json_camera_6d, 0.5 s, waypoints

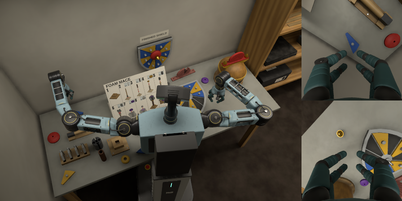R 431 -11 1668, 1 56 83, -97 -20 15, 22, tips 19 -19 131, 19 19 131, -19 19 131, -19 -19 131. L -543 -12 1619, 2 56 83, -54 70 -46, 22, tips 19 19 131, 19 -19 131, -19 -19 131, -19 19 131. Base. Camera 1515, 0 -56 -83
{"right": {"position": [0.431, -0.011, 1.668], "rotation": [-0.251, 0.803, -0.541, -0.968, -0.204, 0.147], "gripper": 0.022, "thumb": [0.019, -0.019, 0.131], "index": [0.019, 0.019, 0.131], "middle": [-0.019, 0.019, 0.131], "ring": [-0.019, -0.019, 0.131]}, "left": {"position": [-0.543, -0.012, 1.619], "rotation": [0.840, 0.439, -0.318, -0.542, 0.705, -0.458], "gripper": 0.022, "thumb": [0.019, 0.019, 0.131], "index": [0.019, -0.019, 0.131], "middle": [-0.019, -0.019, 0.131], "ring": [-0.019, 0.019, 0.131]}, "base": [0.000, 0.000, 0.000]}

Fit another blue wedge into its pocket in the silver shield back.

{"right": {"position": [0.432, -0.010, 1.669], "rotation": [-0.251, 0.802, -0.542, -0.968, -0.204, 0.146], "gripper": 0.022, "thumb": [0.019, -0.019, 0.131], "index": [0.019, 0.019, 0.131], "middle": [-0.019, 0.018, 0.131], "ring": [-0.019, -0.018, 0.131]}, "left": {"position": [-0.559, 0.067, 1.738], "rotation": [0.971, 0.198, -0.135, -0.239, 0.807, -0.540], "gripper": 0.022, "thumb": [0.019, 0.018, 0.131], "index": [0.019, -0.018, 0.131], "middle": [-0.019, -0.018, 0.131], "ring": [-0.019, 0.018, 0.131]}, "base": [0.000, 0.000, 0.000]}
